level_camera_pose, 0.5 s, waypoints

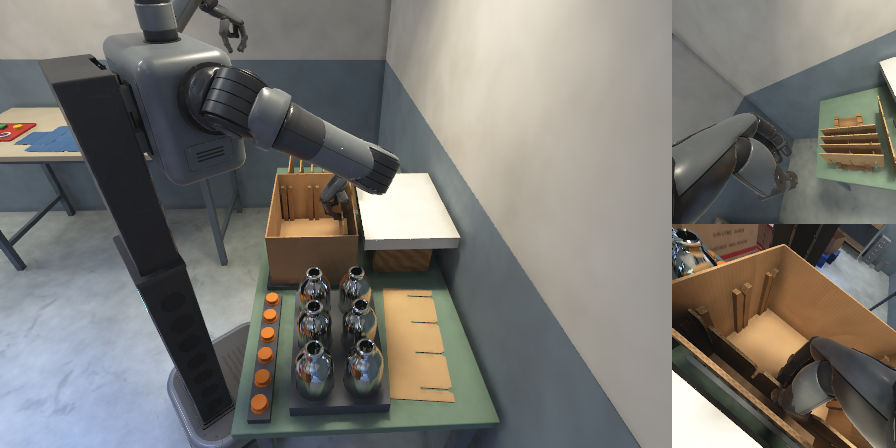R 23 685 937, 34 94 -7, -93 33 -17, 0, tips 19 36 123, 24 53 123, 6 52 122, -13 40 67. L -344 264 1333, 0 100 0, -77 0 -63, 22, tips 17 -28 123, 25 -66 124, 6 -66 125, -13 -40 67. Base. Camera 832, 1 61 79, 100 -1 0
R506671484534594493407533483000t500500500i500500500m500500500r500500500 L414566583500600500423500437022t500500500i500500500m500500500r500500500 B500500500

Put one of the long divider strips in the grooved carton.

R506674484535594494407533483000t502516494i499491496m500495497r500500499 L414566583500600500423500437023t500501500 B500500501
